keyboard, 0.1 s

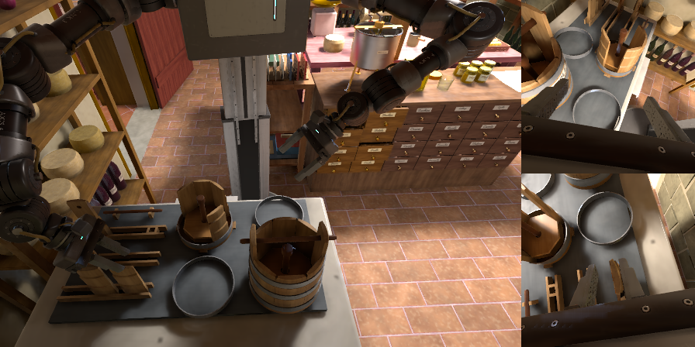R -337 601 330, 58 81 2, 3 0 -100, 31. L 78 519 575, -73 64 -23, -30 0 95, 110. Base. Camera 774, -1 70 71, 100 1 0

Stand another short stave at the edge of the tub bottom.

R> s1
